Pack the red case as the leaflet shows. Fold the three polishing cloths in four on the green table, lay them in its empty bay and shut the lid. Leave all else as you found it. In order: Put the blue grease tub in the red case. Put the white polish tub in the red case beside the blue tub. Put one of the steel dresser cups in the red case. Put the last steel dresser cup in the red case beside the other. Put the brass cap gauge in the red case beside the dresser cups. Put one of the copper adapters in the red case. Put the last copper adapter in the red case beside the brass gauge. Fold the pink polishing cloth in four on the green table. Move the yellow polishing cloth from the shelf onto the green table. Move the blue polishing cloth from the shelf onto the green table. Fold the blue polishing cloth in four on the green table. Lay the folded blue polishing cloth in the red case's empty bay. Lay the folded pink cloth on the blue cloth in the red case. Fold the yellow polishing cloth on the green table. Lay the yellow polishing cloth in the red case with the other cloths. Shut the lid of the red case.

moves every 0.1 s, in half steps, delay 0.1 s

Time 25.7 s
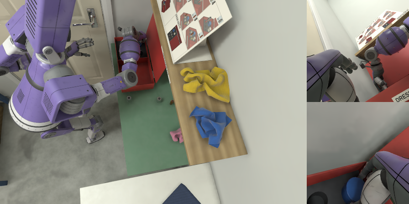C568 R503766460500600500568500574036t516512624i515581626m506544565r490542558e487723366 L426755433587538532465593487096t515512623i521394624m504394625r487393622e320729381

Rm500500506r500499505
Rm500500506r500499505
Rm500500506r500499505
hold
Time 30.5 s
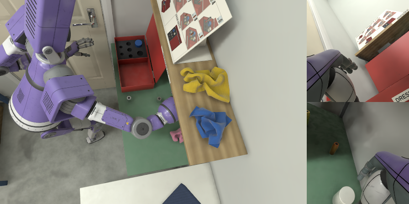C568 R574758365500600500543500590037t515511624i515583626m506544574r490540566e507711300 L426755433587538532465593487096t515512623i521394624m504394625r487393622e320729381

R498512501
R498522501
R499530502
R499536502
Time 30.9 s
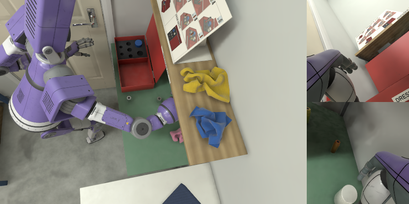C568 R574763365500600500543500590037t515511624i515583626m506544574r490540566e506713300 L426755433587538532465593487096t515512623i521394624m504394625r487393622e320729381

R498534501
R500526500
R500518500
hold
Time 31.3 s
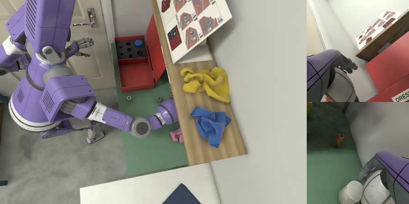C568 R574769365500600500543500590037t515511624i515583626m506544574r490540566e505716301 L426755433587538532465593487096t515512623i521394624m504394625r487393622e320729381

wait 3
Rt500502500i500498500
Rt500505500i500496500
Ri500496500
Rt500504500i500495500
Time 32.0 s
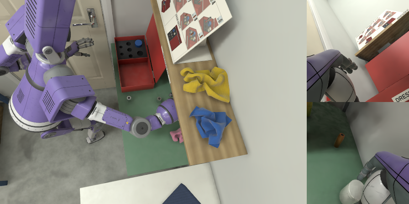C568 R574769366500600500543500590031t515515624i515579626m506544574r490540566e505716301 L426755433587538532465593487096t515512623i521394624m504394625r487393622e320729381

Rt500504500i500495500
Ri500494500
Rt500504500i500494500
Rt500504500i500494500
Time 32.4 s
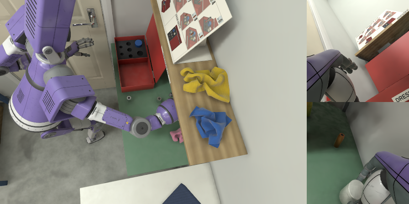C568 R574769366500600500543500590024t515519624i515573626m506544574r490540566e505716301 L426755433587538532465593487096t515512623i521394624m504394625r487393622e320729381

Rt500504500i500494500
Rt500503499i500495499
Rt501508498i501490497m500500498r500500498
Rt501514497i502486496m500500497r500500497
Rt501515497m500500497r500500497
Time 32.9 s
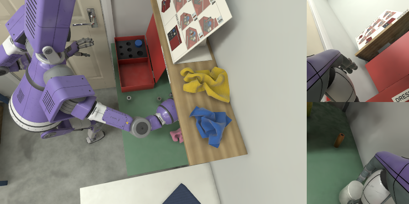C568 R574769365500600500543500590022t515520624i515569625m506544572r490541564e505716301 L426755433587538532465593487096t515512623i521394624m504394625r487393622e320729381

Rt501516497i502487497m500500497r500500497
Ri501487497m500500497r500500497
Rm500500497
Rm500500497r500501497
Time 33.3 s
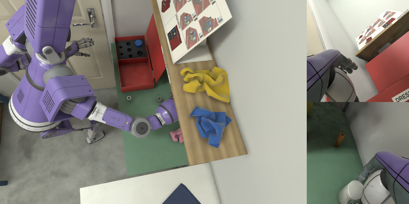C568 R574769365500600500543500590021t515520624i515570625m507544569r490541560e505716301 L426755433587538532465593487096t515512623i521394624m504394625r487393622e320729381

R500498500
R500490500t501515497i502486497m500500497r500501497
R500478500
R498460501m500500497r500501498
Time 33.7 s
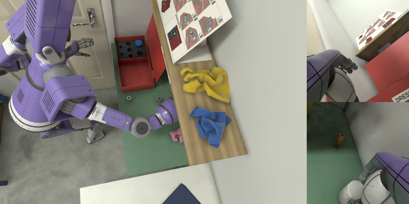C568 R574768366500600500543500590021t515520624i515570625m507544565r490542557e506715301 L426755433587538532465593487096t515512623i521394624m504394625r487393622e320729381

R494446500
R478448495
R459460492
R437476488
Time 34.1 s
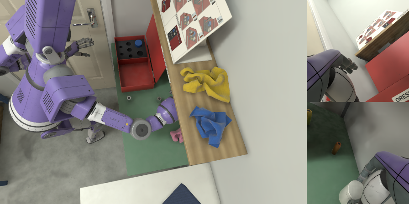C568 R569757365500600500543500590021t515520624i515570625m507544563r490543556e505712294 L426755433587538532465593487096t515512623i521394624m504394625r487393622e320729381

R420486486e475482428
R411494484e470476425
R409496482
R408492481501502502500
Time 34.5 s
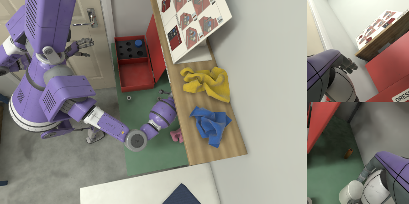C568 R553755362501600500543500590021t515520624i515570625m507544563r490543556e499707279 L426755433587537532465593487096t515512623i521394624m504394625r487393622e320729381

R410488480501504502500
R410484480501506502500
R413482481501508502500
R416480493501510502500
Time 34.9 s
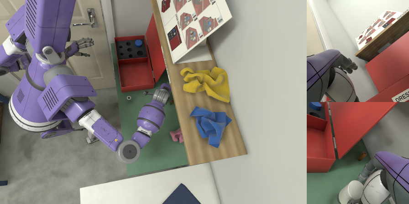C568 R534752358501600500547500588021t515520624i515570625m507544563r490543556e492698268 L426755433587537532465593487096t515512623i521394624m504394625r487393622e320729381

R417480507501512502500
R425482528500512500500
R431484545500512500500
R444488562501510502500
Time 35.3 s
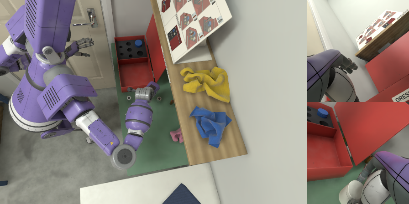C568 R517748361501600500554500584021t515520624i515570625m507544563r490543556e492699268 L426755433587537532465593487096t515512623i521394624m504394625r487393622e320729381

R455490574501508502500e541570576
R470494582500506500500e543570594
R478498590500504500500e540564607
R481500594500504500500
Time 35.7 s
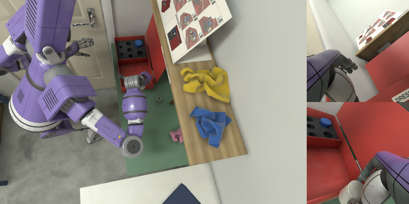C568 R508746380500600500559500580021t515520624i515570625m507544563r490543556e501714287 L426755433587538532465593487096t515512623i521394624m504394625r487393622e320729381

R482500589500504500500
R482500589500504500500
R484498591500504500500
R482500591500504500500
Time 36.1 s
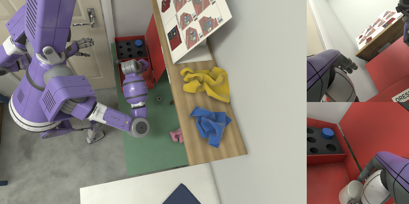C568 R505746398500600500562500579021t515520624i515570625m507544563r490543556e505722310 L426755433587538532465593487096t515512623i521394624m504394625r487393622e320729381

R482500589500504500500
R484502591499504498500
R490504589501504498500e492498587
R498512587502504499500
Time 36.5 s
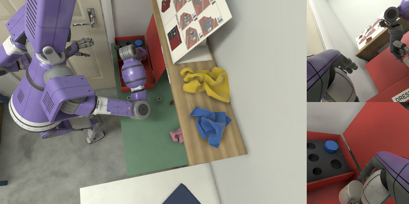C568 R502746417500600499564501577021t515520624i515570625m507544563r490543556e504723332 L426755433587538532465593487096t515512623i521394624m504394625r487393622e320729381

R506520585502504499500
R512526579502504499500
R515528575502504499500
R515522556
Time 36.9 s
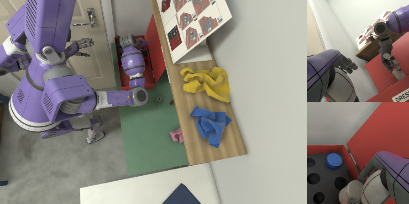C568 R504752437500600499567501574021t515520624i515570625m507544563r490543556e500723347 L426755433587538532465593487096t515512623i521394624m504394625r487393622e320729381

R511516534
R506508517
hold
hold
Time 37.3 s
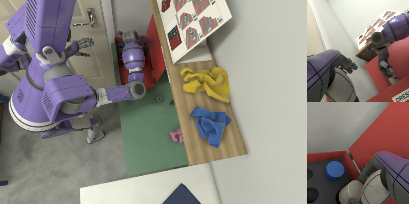C568 R505754442500600500567500574021t515520624i515570625m507544563r490543556e498723351 L426755433587538532465593487096t515512623i521394624m504394625r487393622e320729381

hold
R502504499500502500500
R502510501
R503518503
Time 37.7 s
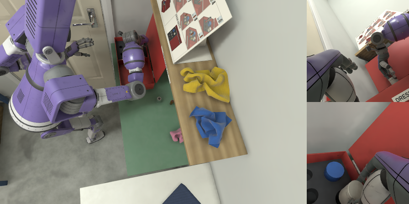C568 R506754442500600500568500574021t515520624i515570625m507544563r490543556e498723350 L426755433587538532465593487096t515512623i521394624m504394625r487393622e320729381

R503522503
R502520501
R502512499
R502506499
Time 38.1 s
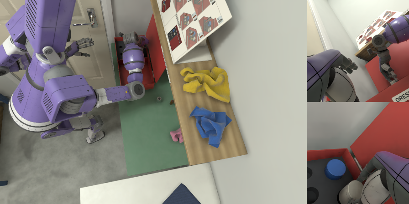C568 R506759443500600500568500574021t515520624i515570625m507544563r490543556e497725350 L426755433587538532465593487096t515512623i521394624m504394625r487393622e320729381

hold
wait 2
R500500500
R500502500
R500506500
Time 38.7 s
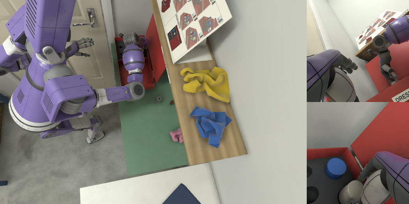C568 R506759443500600500568500574021t515520624i515570625m507544563r490543556e497725350 L426755433587538532465593487096t515512623i521394624m504394625r487393622e320729381

R500508500
R500508500
R500510500
R500510500
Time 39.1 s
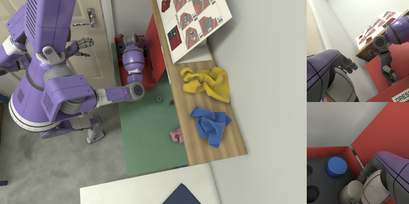C568 R506761443500600500568500574021t515520624i515570625m507544563r490543556e497726350 L426755433587538532465593487096t515512623i521394624m504394625r487393622e320729381

R500510500
R498508501
R498510501
R501510502
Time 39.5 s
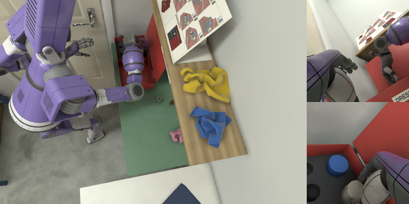C568 R506763443500600500568500574021t515520624i515570625m507544563r490543556e496727350 L426755433587538532465593487096t515512623i521394624m504394625r487393622e320729381

R500510500
R500508500
R500508500e502496499
R500508500
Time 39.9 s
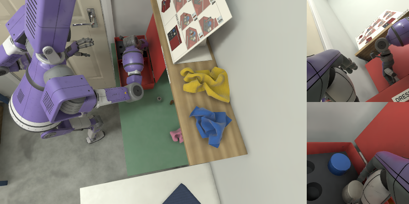C568 R506765443500600500568500574021t515521624i515570625m507544563r490543556e496727350 L426755433587538532465593487096t515512623i521394624m504394625r487393622e320729381

R502508499
R500500500
hold
hold
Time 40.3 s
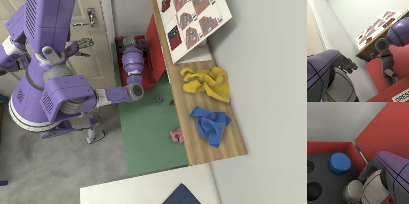C568 R506765443500600500568500574021t515521624i515570625m507544563r490543556e496727350 L426755433587538532465593487096t515512623i521394624m504394625r487393622e320729381

R500500500
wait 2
Rt501511498i501489497m500501500
Rt500504499i500496499
Rt500499500i500501500m500499500
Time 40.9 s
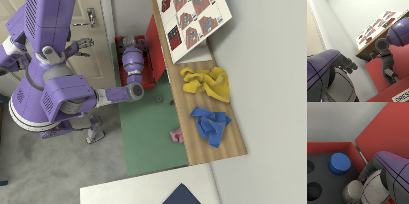C568 R506765443500600500568500574022t515520624i515570625m507545563r490543556e496727350 L426755433587538532465593487096t515512623i521394624m504394625r487393622e320729381

Rt500499500i500501500m500499500
Rt500498500i500502500
Rt500498500i500502500
Rt500496500i500506500m500500502r500499502
Rt500497500i500505500m500500506r500499505
Rt500499500r500498506
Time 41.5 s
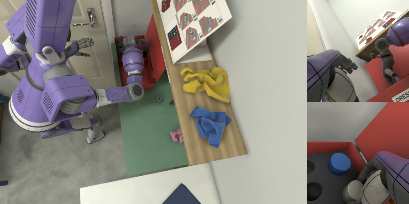C568 R506765443500600500568500574030t515515624i515577625m507543567r490541559e496727350 L426755433587538532465593487096t515512623i521394624m504394625r487393622e320729381

Rm500500506r500498506
Rm500500505r500499505
Rm500500504
hold
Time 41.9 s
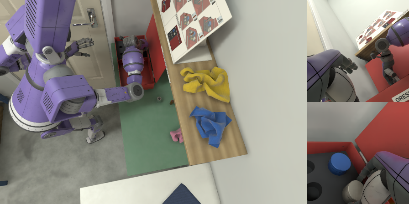C568 R506765443500600500568500574030t515516624i515578625m507543574r490540566e496727350 L426755433587538532465593487096t515512623i521394624m504394625r487393622e320729381

Rm500500501r500500501
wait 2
R500492500
R499484498
R496472493
R494464485500498500500
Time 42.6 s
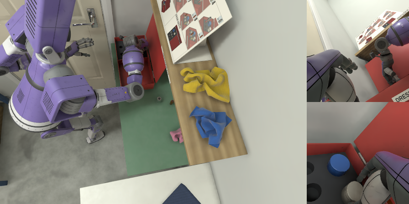C568 R506761442500600500568500574030t515516624i515578625m507543574r490540566e497726349 L426755433587538532465593487096t515512623i521394624m504394625r487393622e320729381

R489466466500494500500
R484472446500492500500
R477478429498490501500
R475482420498488501500
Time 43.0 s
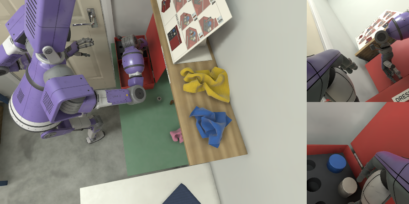C568 R503756434500600501564499577030t515516624i515578625m507543574r490540566e500726340 L426755433587537532465593487096t515512623i521394624m504394625r487393622e320729381

R476486415498488501500e519498423
R479490412498486501500e518494417
R483492411499482502500e514492410
R486496415499480502500e509490407
